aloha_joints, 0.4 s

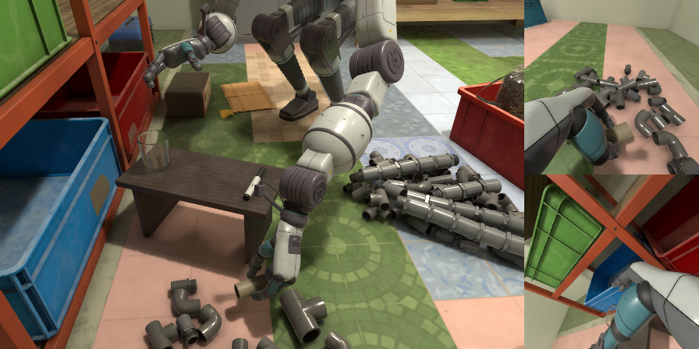R joints 46 26 -37 123 -31 -48 146, 735 -23 412, 68 71 -19, 67 -70 -22, 119, tips 21 -14 152, 30 130 154, 6 130 155. L joints 70 25 -12 53 22 -39 71, 931 459 80, 33 -45 -83, -50 -83 25, 17, tips 21 -31 153, 23 -82 154, 9 -55 79. Torso joints 22. Camera 1342 839 783, -62 -54 -58, -66 75 0
[1.228, 0.439, -0.218, 0.918, 0.380, -0.675, 1.240, 0.14, 0.021, -0.031, 0.153, 0.023, -0.082, 0.154, 0.009, -0.055, 0.079, 0.807, 0.451, -0.647, 2.144, -0.541, -0.838, 2.544, 1.00, 0.021, -0.014, 0.152, 0.030, 0.130, 0.154, 0.006, 0.130, 0.155, 0.022]

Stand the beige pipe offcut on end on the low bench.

[1.018, 0.485, -0.139, 1.303, 0.153, -0.513, 1.295, 0.02, 0.024, -0.057, 0.145, 0.027, -0.056, 0.146, 0.009, -0.056, 0.078, 0.806, 0.450, -0.648, 2.141, -0.543, -0.837, 2.545, 1.00, 0.021, -0.014, 0.152, 0.030, 0.130, 0.154, 0.006, 0.130, 0.155, 0.024]
